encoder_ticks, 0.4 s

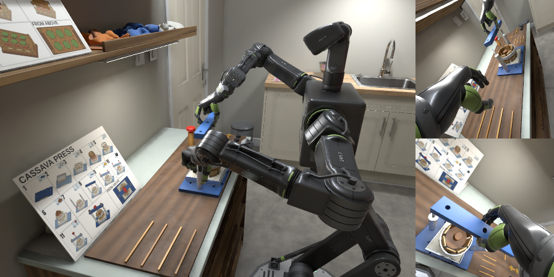R joints 118 24 -104 112 75 -77 91, 469 -29 262, 1 0 -100, 100 0 1, 34, tips 14 22 124, 24 71 125, 6 71 125, -10 42 56, -22 42 51. L joints 123 96 -114 113 124 -58 -44, 392 333 238, 15 -21 -97, -56 79 -26, 35, tips 15 -22 124, 24 -72 125, 6 -72 125, -10 -40 66, -21 -39 60. Torso joints 429. Base. Camera 164 1076 699, 24 -88 -40, -96 -27 0
3388,2322,870,3320,2901,1168,3079,34,14,22,124,24,71,125,6,71,125,-10,42,56,-22,42,51,3450,3135,747,3336,3460,1386,1553,35,15,-22,124,24,-72,125,6,-72,125,-10,-40,66,-21,-39,60,429,0,0,2048

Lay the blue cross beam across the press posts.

3379,2273,874,3304,2896,1161,3114,19,18,55,113,22,54,120,5,55,119,-11,42,56,-22,42,51,3450,3135,747,3339,3459,1387,1556,36,15,-21,125,24,-73,126,6,-72,125,-10,-40,66,-21,-39,59,429,0,0,2048
